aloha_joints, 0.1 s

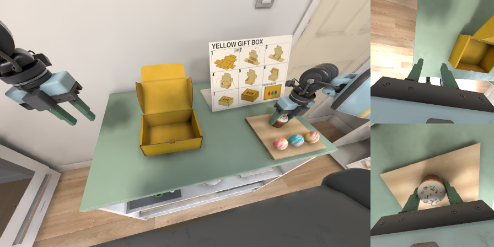R joints 111 77 -86 96 -92 84 -158, 479 -491 36, 1 1 -100, -5 -100 -1, 58. L joints 131 49 -85 103 -76 94 -125, 507 223 187, 1 -14 -99, -2 -99 14, 44. Torso joints 357. Base. Head -12 50. Camera 207 -16 453, 63 -13 -77, -21 -98 0
[2.279, 0.855, -1.486, 1.803, -1.334, 1.632, -2.182, 0.40, 1.938, 1.335, -1.500, 1.676, -1.609, 1.470, -2.752, 0.53, 0.357, 0.000, 0.000, 0.000, -0.209, 0.872]

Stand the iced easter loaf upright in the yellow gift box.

[2.279, 0.855, -1.486, 1.802, -1.334, 1.632, -2.182, 0.40, 1.938, 1.334, -1.500, 1.674, -1.608, 1.470, -2.752, 0.50, 0.357, 0.000, 0.000, 0.000, -0.212, 0.871]
